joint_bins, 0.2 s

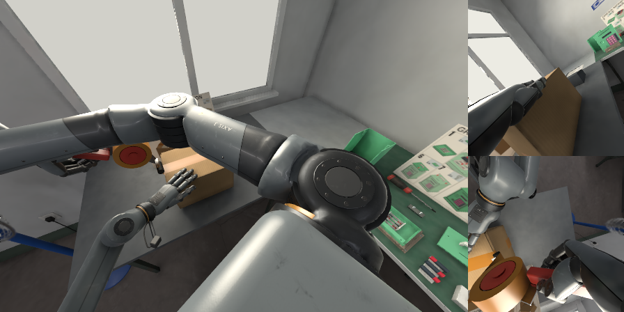R joints 92 13 -72 65 66 -102 -37, 632 21 328, 36 -80 -48, 3 52 -85, 16, tips 17 30 123, 25 63 124, 6 62 124, -13 54 120. L joints 19 26 -43 95 -102 37 128, 446 -119 119, 13 -46 -88, -25 84 -48, 26, tips 58 -103 74, 33 -141 99, 6 -151 104, -22 -143 99. Torso joints 700. Base. Head -45 48. Camera 107 -56 673, 47 -47 -74, -71 -71 0

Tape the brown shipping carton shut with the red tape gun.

132 118 116 114 131 132 130 0 128 128 128 128 128 128 128 128 128 128 127 127 127 127 128 126 130 127 124 62 128 128 128 128 127 128 128 127 127 128 126 126 128 128 128 128 128 128
